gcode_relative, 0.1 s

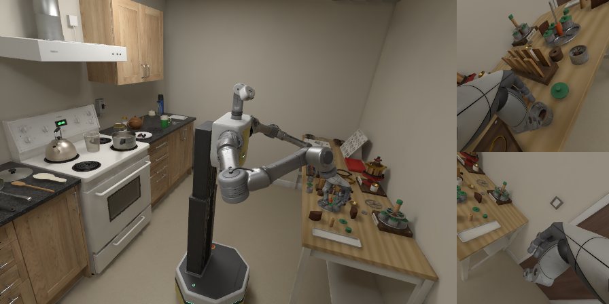R 588 -387 1243, 0 0 -100, 96 30 0, 33, tips 15 26 134, 25 75 135, 7 75 135, -11 43 71. L 606 617 898, 0 0 -100, -86 50 0, 22, tips 14 -25 134, 17 -77 135, 7 -48 75, -11 -44 68. Base. Camera 360 -1341 1772, -22 90 -37, 96 28 9

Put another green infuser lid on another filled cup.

T1 G91 G1 X0.0 Y0.0 Z0.0 A0.0 B0.0 C0.0 S32.6
T2 G91 G1 X0.2 Y-0.1 Z8.9 A0.0 B0.0 C0.0 S22.1
T2 M100 (index) -1.0 0.1 0.0
T2 M100 (ring) 0.0 0.0 1.0
